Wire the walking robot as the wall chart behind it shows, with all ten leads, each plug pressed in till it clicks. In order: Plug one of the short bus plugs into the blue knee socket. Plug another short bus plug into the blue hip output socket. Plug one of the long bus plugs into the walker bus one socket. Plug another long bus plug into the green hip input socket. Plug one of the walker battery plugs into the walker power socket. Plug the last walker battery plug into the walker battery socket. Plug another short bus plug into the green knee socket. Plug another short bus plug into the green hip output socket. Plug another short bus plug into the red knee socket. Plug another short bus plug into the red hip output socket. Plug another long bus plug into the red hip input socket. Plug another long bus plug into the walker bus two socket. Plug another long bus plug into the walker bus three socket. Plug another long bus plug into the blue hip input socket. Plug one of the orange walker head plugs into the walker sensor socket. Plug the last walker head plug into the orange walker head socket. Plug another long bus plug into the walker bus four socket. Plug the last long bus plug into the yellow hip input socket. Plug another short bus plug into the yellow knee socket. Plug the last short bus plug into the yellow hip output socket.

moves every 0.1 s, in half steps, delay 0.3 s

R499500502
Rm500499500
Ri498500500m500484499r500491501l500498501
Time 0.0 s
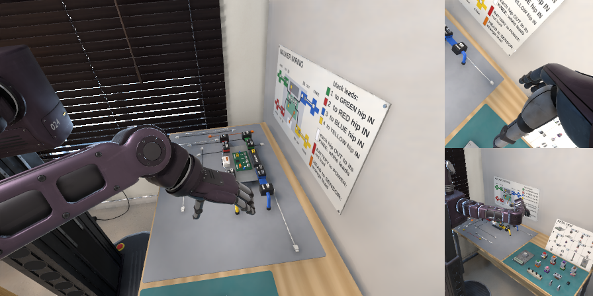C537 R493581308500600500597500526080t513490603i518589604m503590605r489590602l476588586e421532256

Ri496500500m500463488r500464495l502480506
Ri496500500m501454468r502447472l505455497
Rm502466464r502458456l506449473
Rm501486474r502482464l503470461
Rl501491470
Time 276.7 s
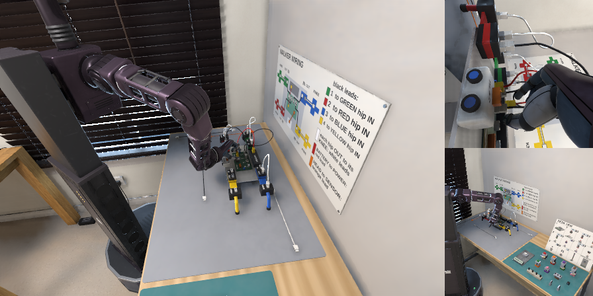C537 R505634416576563516519455587015t512519605i512557605m505536563r492533555l482532550e473553368

R480482495521516534500
R480482495521516534500
R480484495521516532500
R480486495521516532500
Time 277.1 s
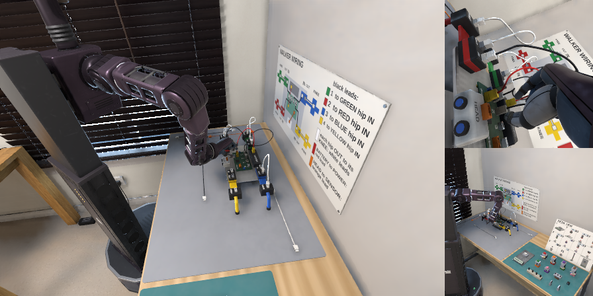C537 R501631415562576518539449577013t512521605i512557605m505536563r492533555l482532550e472547366

R479486499521516534500
R475492509521516534500
R470502520521516532500
R463512533521516532500
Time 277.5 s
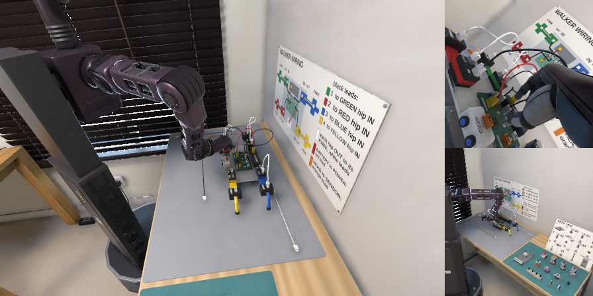C537 R497628414546585525559450563013t512521605i512557605m505536563r492533555l482532550e471541364

R459520542521516532500
R457522549521516532500
R455524549521514532500
R455524549521514534500
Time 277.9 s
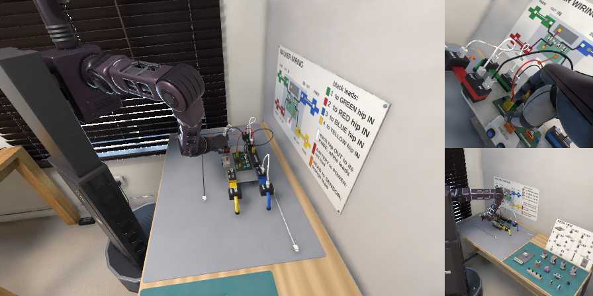C537 R490629419528590533577458548013t512521605i512557605m505536563r492533555l482532550e471540364

R454528552521516534500
R449532557521516534500
R443538565521516532500
R438544570521516532500e506576544
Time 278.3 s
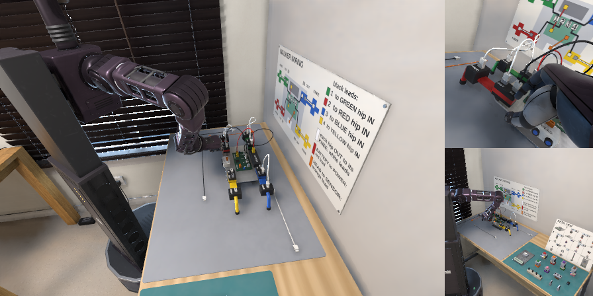C537 R480634429512589545589471534013t512521605i512557605m505536563r492533555l482532550e473548366

R437550573519516532500
R444550571517512526500
R456548561511510520500
R471540545507506512500
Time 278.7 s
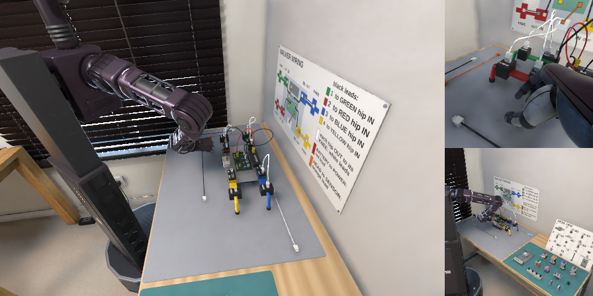C537 R468642442498582557597488520013t512521605i512557605m505536563r492533555l482532550e474561373

R483528529
R493516514
R500506506500500500500
hold
